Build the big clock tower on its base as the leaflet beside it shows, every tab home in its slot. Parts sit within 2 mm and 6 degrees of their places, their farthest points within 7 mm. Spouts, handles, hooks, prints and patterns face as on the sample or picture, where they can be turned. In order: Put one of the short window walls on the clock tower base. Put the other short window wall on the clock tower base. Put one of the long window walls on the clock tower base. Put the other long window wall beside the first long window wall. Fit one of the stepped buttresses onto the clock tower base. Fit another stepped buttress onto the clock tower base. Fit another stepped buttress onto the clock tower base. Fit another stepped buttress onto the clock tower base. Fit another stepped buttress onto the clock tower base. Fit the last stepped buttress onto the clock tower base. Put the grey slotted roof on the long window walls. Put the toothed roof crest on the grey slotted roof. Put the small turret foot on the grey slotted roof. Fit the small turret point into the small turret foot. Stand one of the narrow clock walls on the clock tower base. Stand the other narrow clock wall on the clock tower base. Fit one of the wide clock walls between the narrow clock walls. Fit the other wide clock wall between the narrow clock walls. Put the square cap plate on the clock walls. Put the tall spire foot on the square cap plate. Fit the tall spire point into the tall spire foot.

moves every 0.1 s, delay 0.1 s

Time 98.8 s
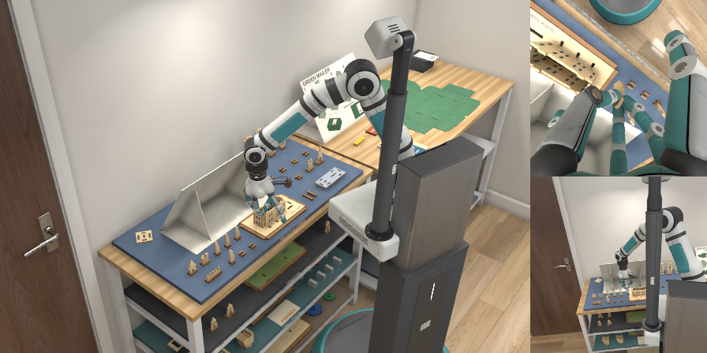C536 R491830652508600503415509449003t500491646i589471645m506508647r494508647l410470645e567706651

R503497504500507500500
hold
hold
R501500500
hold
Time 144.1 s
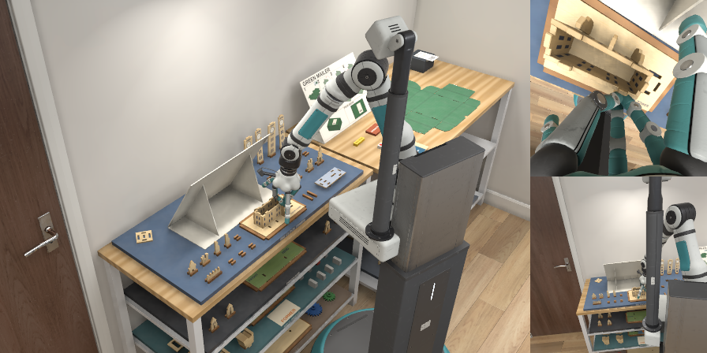C536 R510847685490599508591506541000t500496646i604466637m506506649r494505650l398467638e574703662

Rt500506497i503499497m493493495r508492495
Rt500507496m492492494r509491494l498499499
R503502500m492491494l499500500
R504494499t500508495m491491493r510490493l501500501
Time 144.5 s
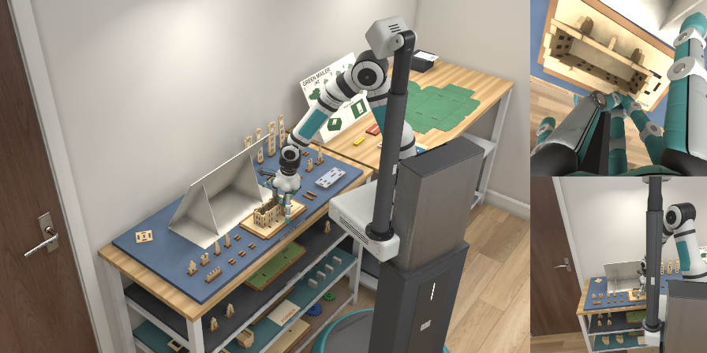C536 R511847685490599508591506541000t500496646i604466637m506505649r494504650l394466635e574703662

R503485499m491492494
R503480499t500508495m491493494r509492494
R502484499t500509495m491492494r509491494
Rt500510494m490492493r510491493
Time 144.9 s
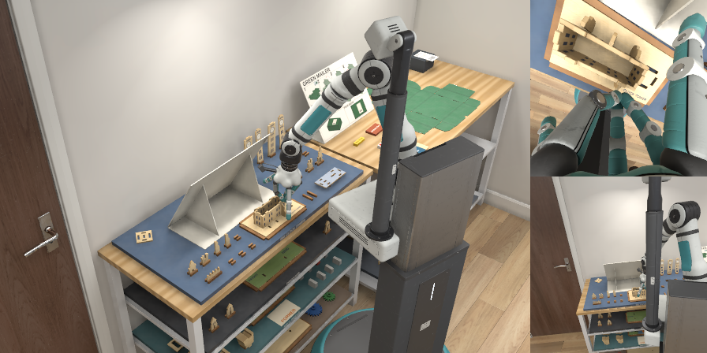C536 R512842685490599508591506541000t500494647i604466637m507504649r495503650l396466636e579701660

Rt500511493i504499497m490491493r510490493
Rt500512492m489491492r511489492l501500501
Rt500513492i503499497m489490492
R502499500t500507496i496501503m492495495r508494495l506502504
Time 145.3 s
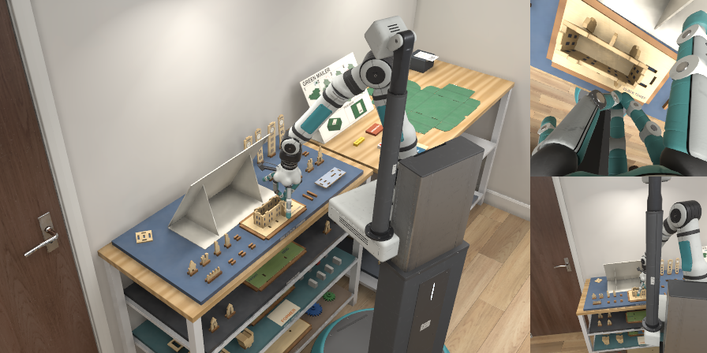C536 R511841685490599508591506541000t500495646i606466635m507504649r495503650l396466636e580701660

Rt500503498i496501503m495498497r505498497l506502504
Rt500502498i496501503l504502503
Ri499500500r505498498l501501501
Ri501500499r505499498l499500499
Rt500503498i500500499r505499498l498499499
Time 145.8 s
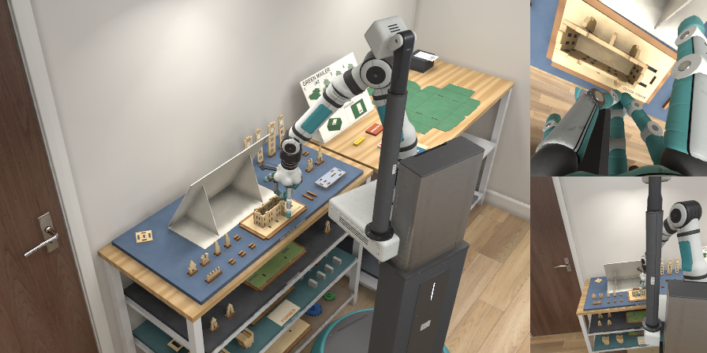C536 R512841685490599508591506541000t500493646i602467638m507504649r495503650l401468640e581701660

R500496499500498499500t500501498i501500499m495499498r504500498l497499498
R499491499501494499500t500495500i504498497m499504499r500506500l493498495
R496486497501489498500t500489500i508497494m504510499r497510497l491497492
R492484493501484498500t500488501i509497493m505512500r494513497l490497491
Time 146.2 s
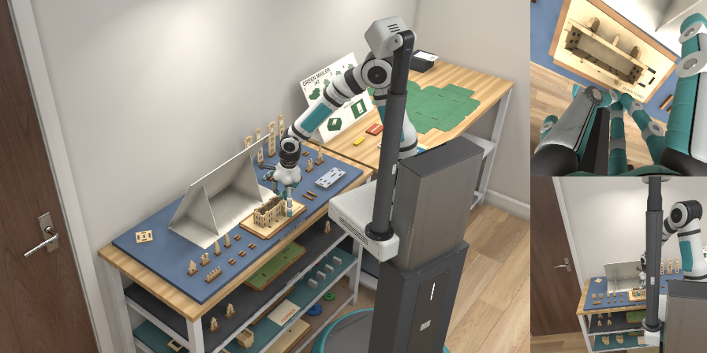C536 R511838684491599508588504547002t500490646i605466636m507506648r494504650l396466637e581701659

R487485489502482497500m503508499r494513499
R484488487502482497500t500497500r496507500
R482492487501482497500i501500499l499499499
R483495487501481497500t500501500
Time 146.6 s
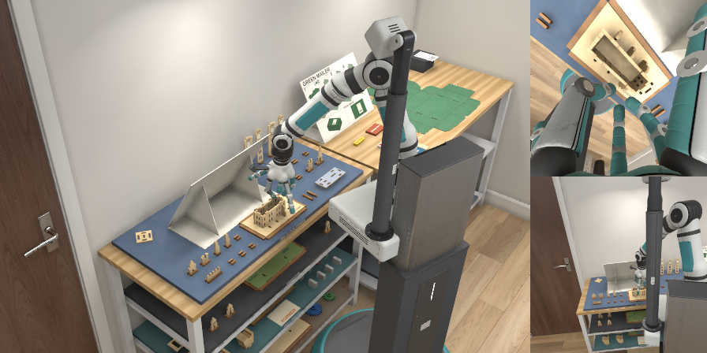C536 R504833679494599509572499569023t500480646i613463629m511515647r489516647l388464629e582700657

R482496486501481497500r500499499
R482497485500482497500i502499498
R482498485500482497500l499500500
R482498486501482497500i502499498
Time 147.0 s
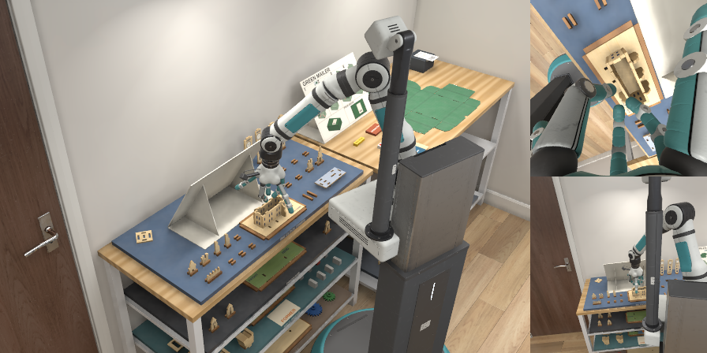C536 R496831673496600508549495587022t500481646i612464630m511515647r489515646l388463629e576702656

R482499486501482497500t500501500r500499500
R482500486500481498500
R482500486500481498500
R482500485500482497500
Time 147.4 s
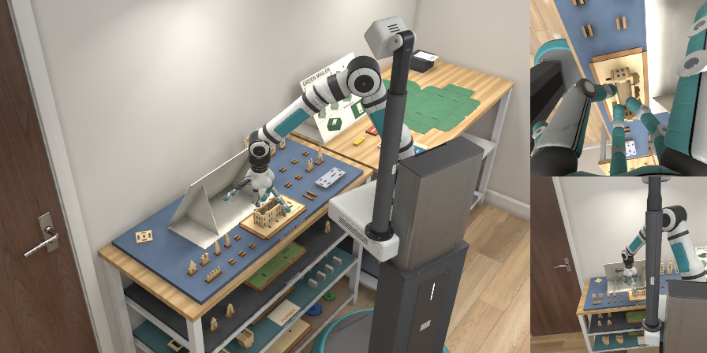C536 R487831666498600509522492597021t500482646i613463629m511515647r489515646l387463629e569705655

R482501486500482497500
R482501486500482497500
R482501486500482497500
R482502485499482497500
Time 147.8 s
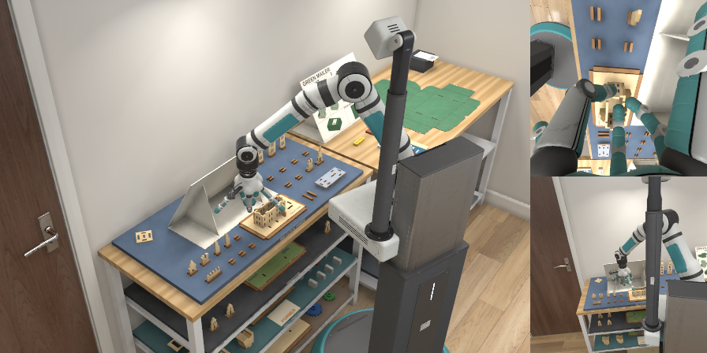C536 R479832660501600509493491599021t500482646i613463629m511515647r489514646l387463629e562709653

R482503486499482497500
R482504486500481497500
R482504486499481498500
R483505486499482498500
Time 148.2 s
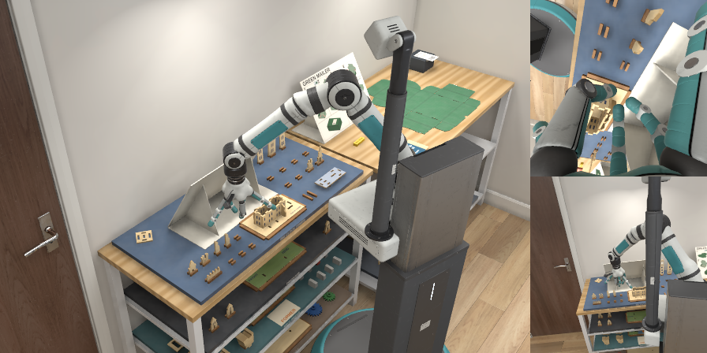C536 R470834653504599509465493593021t500482646i613463629m511515647r489514646l387463629e554714650

R484507487499482497500
R484509487499482497500
R485512488499482497500
R488515490499482497500
